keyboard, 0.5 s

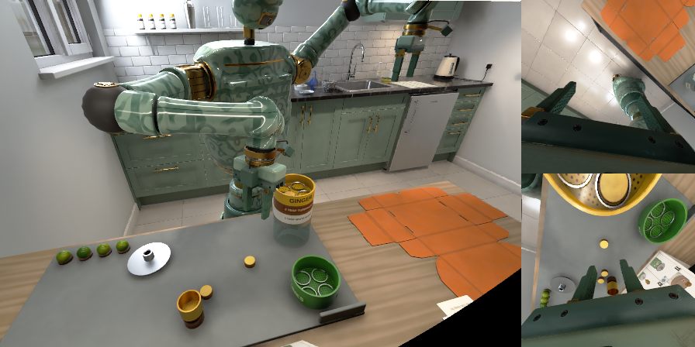R -16 356 433, -8 99 -13, 81 -1 -59, 42. L 497 134 884, 0 100 0, -76 0 -64, 110. Base. Camera 1366, -1 51 86, 100 2 0

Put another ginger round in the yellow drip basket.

R> a77 f56 s61 i4 e5 l4
